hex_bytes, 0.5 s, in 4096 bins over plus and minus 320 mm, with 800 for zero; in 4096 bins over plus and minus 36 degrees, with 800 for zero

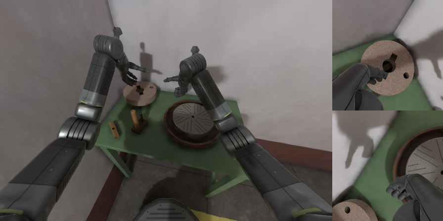R 34 354 519, -69 51 51, 67 73 18, 76, tips 15 1 124, 21 92 125, 4 92 125, -12 93 122, -28 94 107. L -127 314 548, 71 60 36, 70 -61 -37, 96, tips 15 12 123, 21 -106 124, 4 -106 125, -13 -107 122, -28 -104 102. Base. Camera 551, 1 73 69, 100 -1 0

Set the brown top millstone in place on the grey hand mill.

8007FF7FE800800800357800800800800800800800800800800800800800800800800800800800800800000800800800800800800800800800800800800800800800996806874
